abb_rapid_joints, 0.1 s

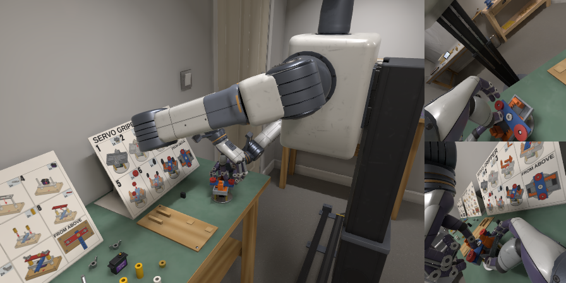R joints 32 49 -86 95 8 25 111, 367 -37 52, -36 90 -26, 93 37 -1, 47, tips 15 15 124, 24 77 125, 6 77 125, -10 43 56, -22 42 51. L joints 69 14 -100 96 105 -83 -100, 318 -7 85, 0 1 -100, 100 1 0, 27, tips 16 -26 124, 23 -68 126, 6 -67 125, -10 -41 63, -22 -40 57. Torso joints 826. Base. Camera -71 757 596, 48 -78 -39, -86 -52 -1
T_ROB_R: MoveAbsJ [32.5,49.4,-86.4,95.4,8.2,25.1,110.8], vmax, fine, tool0;
T_ROB_R: g_MoveTo 46.9;
T_ROB_R: Set_thumb [14.9,15.2,124.3];
T_ROB_R: Set_index [23.6,77.3,125.2];
T_ROB_R: Set_middle [5.7,76.9,124.8];
T_ROB_R: Set_ring [-9.8,43.2,56.4];
T_ROB_R: Set_little [-21.8,42.1,51.3];
T_ROB_L: MoveAbsJ [69.4,13.7,-100.1,95.6,105.3,-82.7,-100.1], vmax, fine, tool0;
T_ROB_L: g_MoveTo 27.1;
T_ROB_L: Set_thumb [15.5,-25.6,124.2];
T_ROB_L: Set_index [23.2,-68.0,125.8];
T_ROB_L: Set_middle [6.0,-67.4,125.3];
T_ROB_L: Set_ring [-10.4,-41.2,63.2];
T_ROB_L: Set_little [-22.0,-39.9,57.0];
Set_torso [826.0];
Set_base [0.0,0.0,0.0];

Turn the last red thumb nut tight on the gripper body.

T_ROB_R: MoveAbsJ [32.5,49.5,-86.4,95.4,8.2,25.2,110.8], vmax, fine, tool0;
T_ROB_R: g_MoveTo 32.1;
T_ROB_R: Set_thumb [15.5,30.0,122.3];
T_ROB_R: Set_index [22.9,69.9,124.2];
T_ROB_R: Set_middle [5.9,70.7,123.5];
T_ROB_R: Set_ring [-9.9,42.6,56.3];
T_ROB_R: Set_little [-21.4,42.2,51.4];
T_ROB_L: MoveAbsJ [68.7,16.0,-99.1,97.2,105.0,-79.3,-94.7], vmax, fine, tool0;
T_ROB_L: g_MoveTo 27.0;
T_ROB_L: Set_thumb [15.5,-25.7,124.2];
T_ROB_L: Set_index [23.2,-67.8,125.8];
T_ROB_L: Set_middle [6.0,-67.3,125.4];
T_ROB_L: Set_ring [-10.4,-41.0,64.9];
T_ROB_L: Set_little [-21.6,-39.6,58.2];
Set_base [-0.1,-0.1,0.0];
